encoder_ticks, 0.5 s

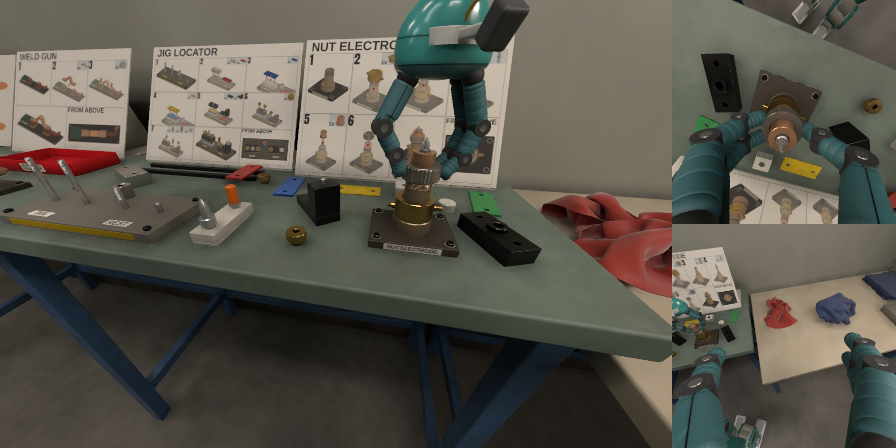R joints 11 88 65 142 -75 93 -45, 289 -308 374, 79 18 -59, 23 -97 2, 126, tips 0 -75 146, 12 74 147, -12 74 147. L joints 84 52 -63 101 -91 95 -162, 457 137 100, 1 -1 -100, -67 74 -1, 35, tips 0 26 145, 12 -26 146, -12 -26 146. Torso joints 483. Base. Head 37 31. Camera 180 54 182, 68 52 -52, 61 -80 0
2172,3052,2788,3668,1196,3111,1538,126,0,-75,146,12,74,147,-12,74,147,3005,2642,1329,3199,1017,3123,209,35,0,26,145,12,-26,146,-12,-26,146,483,0,0,2048,2472,2406

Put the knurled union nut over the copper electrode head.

2173,3053,2789,3668,1197,3111,1539,126,0,-75,146,12,74,147,-12,74,147,3003,2641,1330,3202,1014,3126,426,44,0,32,145,12,-30,146,-12,-31,147,483,0,0,2048,2470,2405
